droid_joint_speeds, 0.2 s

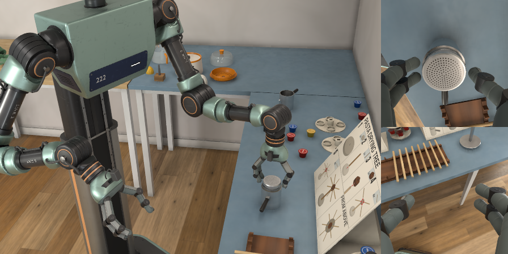R joints -22 32 136 20 -59 103, 460 -261 235, 75 15 -64, 20 -98 0, 83, tips 0 -51 145, 12 50 147, -12 50 147. L joints 24 1 79 1 -102 -168, 542 242 100, 0 0 -100, 98 20 0, 66, tips 0 42 145, 12 -41 147, -12 -41 147. Torso joints 829. Base. Camera 1151 -768 999, -60 62 -51, 74 67 -4

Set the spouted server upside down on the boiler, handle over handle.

[0.00, 0.00, 0.00, 0.00, 0.00, 0.00, 0.33, 0.000, 0.000, 0.000, 0.000, 0.000, 0.000, 0.000, 0.000, 0.000, 0.00, -0.01, 0.00, -0.01, 0.00, 0.41, 0.47, 0.000, 0.000, 0.000, 0.000, 0.000, 0.000, 0.000, 0.000, 0.000, 0.000, 0.000, 0.000, 0.00]
